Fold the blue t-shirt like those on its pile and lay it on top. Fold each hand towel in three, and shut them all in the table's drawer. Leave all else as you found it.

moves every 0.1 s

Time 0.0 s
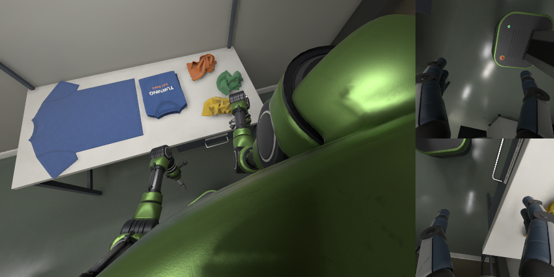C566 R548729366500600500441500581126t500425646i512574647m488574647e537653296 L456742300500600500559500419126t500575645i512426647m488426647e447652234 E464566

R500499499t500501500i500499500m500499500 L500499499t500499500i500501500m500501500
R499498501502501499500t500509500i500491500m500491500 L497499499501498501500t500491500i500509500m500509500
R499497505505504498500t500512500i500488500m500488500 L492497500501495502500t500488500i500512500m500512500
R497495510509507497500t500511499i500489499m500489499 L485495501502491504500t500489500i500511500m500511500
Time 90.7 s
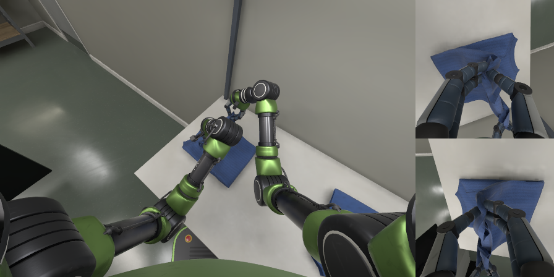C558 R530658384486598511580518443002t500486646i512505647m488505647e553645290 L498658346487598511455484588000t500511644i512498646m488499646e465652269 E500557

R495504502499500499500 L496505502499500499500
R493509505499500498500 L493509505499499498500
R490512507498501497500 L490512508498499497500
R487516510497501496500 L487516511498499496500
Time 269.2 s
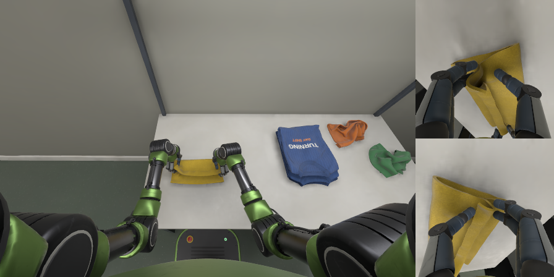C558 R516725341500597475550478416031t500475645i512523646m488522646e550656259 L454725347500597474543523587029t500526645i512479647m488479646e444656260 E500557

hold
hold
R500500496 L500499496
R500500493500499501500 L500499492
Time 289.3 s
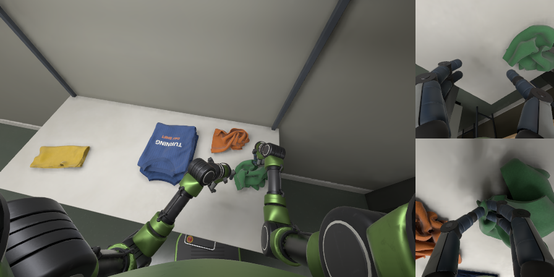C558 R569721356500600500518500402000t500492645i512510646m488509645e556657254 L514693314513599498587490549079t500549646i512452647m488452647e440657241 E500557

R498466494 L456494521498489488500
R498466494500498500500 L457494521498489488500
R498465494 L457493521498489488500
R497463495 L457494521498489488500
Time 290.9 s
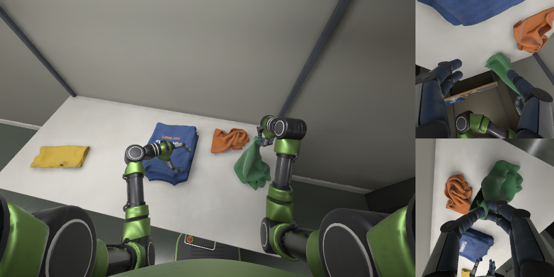C558 R560664355500599513528513405000t500492644i512510646m488508645e556656257 L470688341568574496542466584080t500549646i512452647m488452647e444657243 E500557

R490453502505497499500 L480500514494494488500
R490453502505497499500 L480499514494493488500
R490453502505498500500 L481499515494493489500
R491453502505498500500 L481499515494493489500
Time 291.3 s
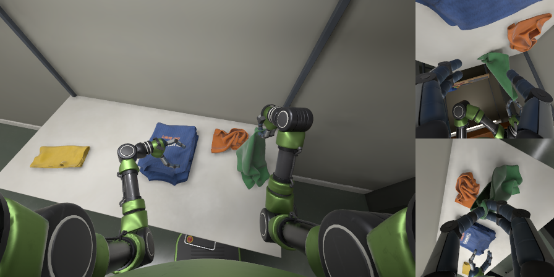C558 R557648356501598519531518407000t500492644i512510646m488508645e556655265 L464688346578563497530467589080t500549646i512452647m488452647e443657249 E500557

R491454502505498500500 L481500514495494489500
R492458502505498500500 L482499512495494490500
R493464502504498500500 L485499510496495491500
R494471501503498500500 L488499508497496493500
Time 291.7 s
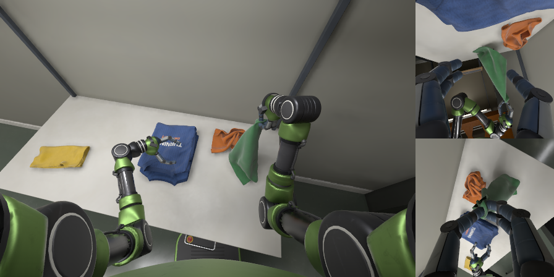C558 R555634357501597525533523408000t500492644i512510646m488508645e556653274 L458688351585553499521469593080t500549646i512452647m488452647e440657255 E500557

R496479500 L492500506498497495500
R498487499 L495500503498498497500
hold
hold
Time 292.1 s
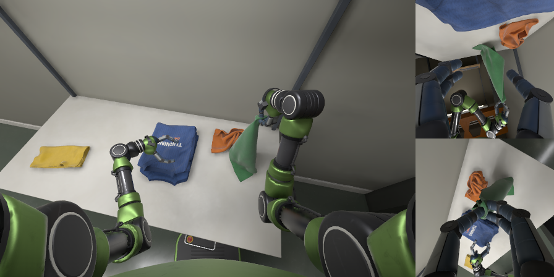C558 R554630357500597525534524409000t500492644i512510646m488508645e556651278 L457688352587550500517471594080t500549646i512452647m488452647e439656257 E500557

hold
R500499499
hold
hold
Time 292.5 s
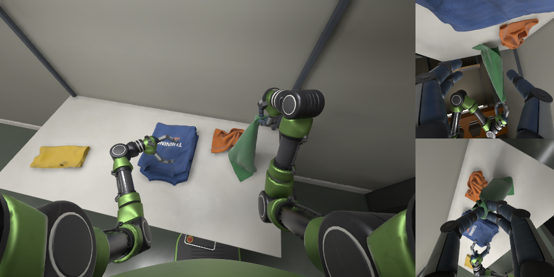C558 R554630358500597525534524409000t500492644i512510646m488508645e556651278 L457688352587550499517471594080t500549646i512452647m488452647e439656257 E500557

hold
hold
hold
R500498499501500500500 L500498499
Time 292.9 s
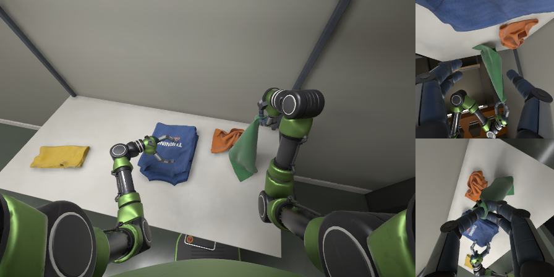C558 R554630358500597525534524409000t500492644i512510646m488508645e556651278 L457688352587550499518471594080t500549646i512452647m488452647e439656257 E500557

R500494499e500495500 L500493499e500494501
R500486499e500486500 L500486499e500486501
R500476498e500478502 L500477499e500478501
R501469498e501472505 L501469499e500474501
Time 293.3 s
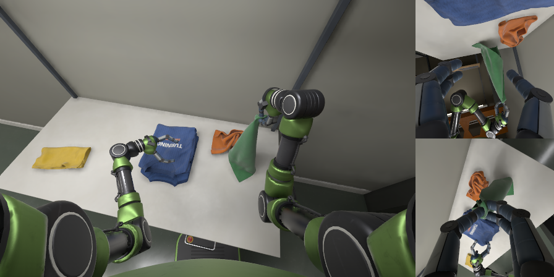C558 R554629358500597526534524409000t500492644i512510646m488508645e556652278 L457687352587550500517471594080t500549646i512452647m488452647e439658256 E500557

R501468498e501471505 L501468499e500473501
R501470499e500472504 L501469499e500473501
R500472499e500473502 L500472499e500474501
R500474499e500474501 L500474499e500474501
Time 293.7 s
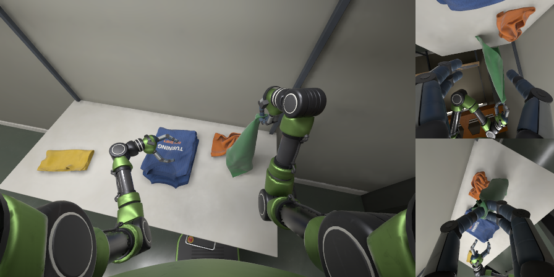C558 R554628358500597526534525409000t500492644i512510646m488508645e556652280 L457686352587550499518471594080t500549646i512452647m488452647e439658256 E500557

R500474498e500474500 L500474499e500474501
R500476498e500475498 L500476499e499474501
R500482498e500478494 L500481498e499475502
hold
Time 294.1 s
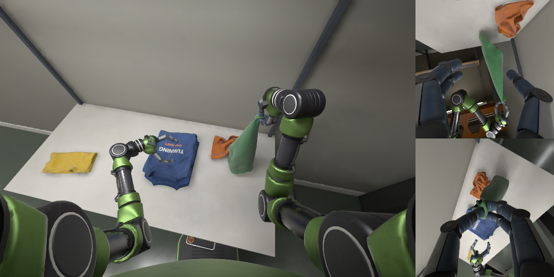C558 R554629357500597526534524409000t500492644i512510646m488508645e556652279 L457687352587550499518471594080t500549646i512452647m488452647e439657256 E500557

R500496499
hold
hold
hold
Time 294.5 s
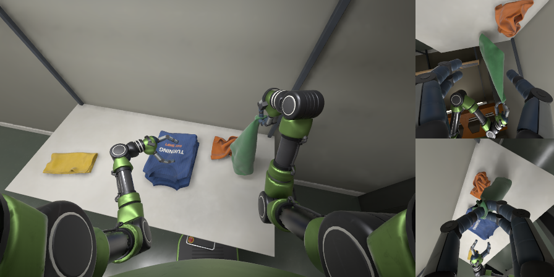C558 R554630358500597526534524409000t500492644i512510646m488508645e556651278 L457688352587550499517471594080t500549646i512452647m488452647e439656256 E500557

hold
hold
B498501499
B489504494
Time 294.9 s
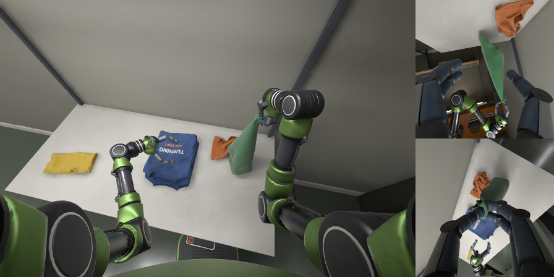C558 R553630357500597526534524409000t500492644i512510646m488508645e556651278 L457688352587550499518471594080t500549646i512452647m488452647e439656256 E500557

L500499499 B476509486
B463515478
B453519473
B446522469
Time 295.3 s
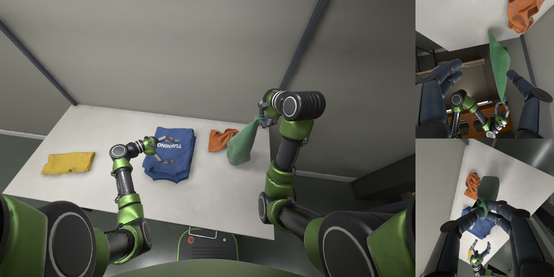C558 R553630356500597526534524409000t500492644i512509646m488508645e555651275 L456688350586550499518471594080t500549646i512452647m488452647e438656253 E500557

B443523467
B443524467
B446522468
L500502504500500500500 B453519472
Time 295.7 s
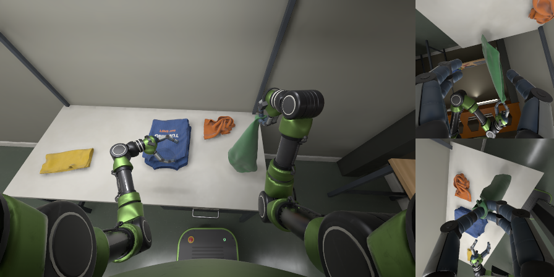C557 R554630358500596526534525409000t500492645i512509646m488508645e557651283 L457687353587550500518470594080t500549646i512452647m488452647e440656260 E500557

B462515477
L501500501 B474511484
B487506492
hold
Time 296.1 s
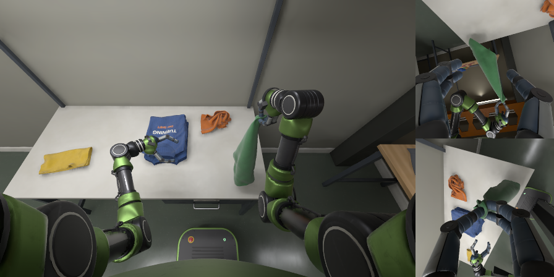C557 R554629359500596527534525409000t500492645i512509646m488508645e557651281 L457687354587550500517470594080t500549646i512452647m488452647e440657260 E500557

hold
hold
hold
hold
